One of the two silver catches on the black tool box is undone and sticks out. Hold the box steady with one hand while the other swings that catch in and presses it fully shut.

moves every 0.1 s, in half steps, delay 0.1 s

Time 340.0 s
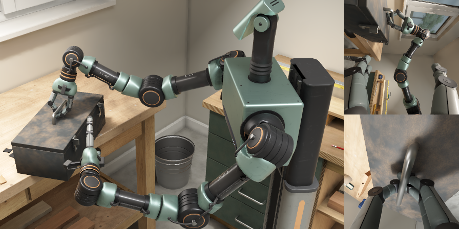C532 R394732625469593482595531500000t500501642i512499643m488500644e485709631 L437718563491491599498400491126t500575645i512426647m488426647e519743508

R506496500
hold
R503506500
hold
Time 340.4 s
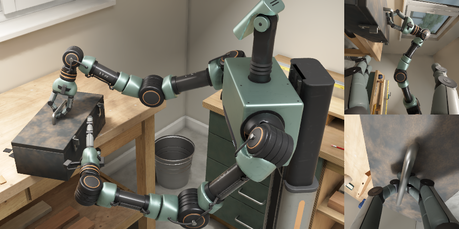C532 R394732625469593482595531500000t500501642i512499643m488500644e485709631 L437718563491491599498400491126t500575645i512426647m488426647e519743508

R506496500
hold
R504506499
R507496498
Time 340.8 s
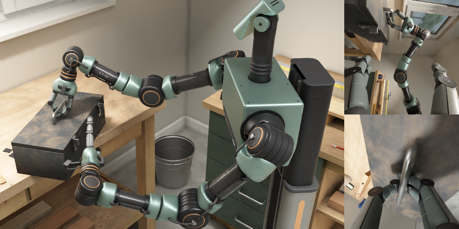C532 R394732625469593482595531500000t500501642i512499643m488500644e485709631 L437718563491491599498400491126t500575645i512426647m488426647e519743508

R506496500
R501506499
R504496499
hold
